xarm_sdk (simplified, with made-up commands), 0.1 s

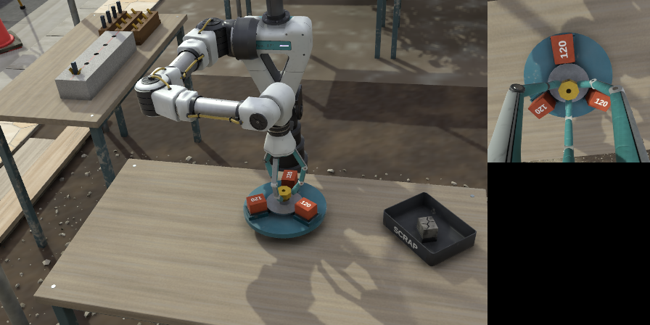R 502 100 100, 0 1 -100, 61 79 1, 39, tips 0 -26 199, 22 14 200, -22 13 200. Base. Camera 1722 388 1125, -77 -25 -59, -24 97 -9
arm.set_servo_cartesian([502.1, 99.6, 100.0, 179.3, -0.2, 142.3])
arm.set_gripper_position(188)
arm.move_thumb(0.0, -26.2, 199.3)
arm.move_index(21.6, 13.6, 199.7)
arm.move_middle(-22.3, 12.7, 199.6)
base.move(0.0, 0.0, 0.0)

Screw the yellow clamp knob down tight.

arm.set_servo_cartesian([502.6, 99.6, 100.0, 179.2, -0.4, 143.3])
arm.set_gripper_position(88)
arm.move_thumb(0.0, 0.7, 189.9)
arm.move_index(-11.2, -6.7, 184.4)
arm.move_middle(10.9, -5.8, 185.1)
base.move(0.1, -0.1, 0.0)
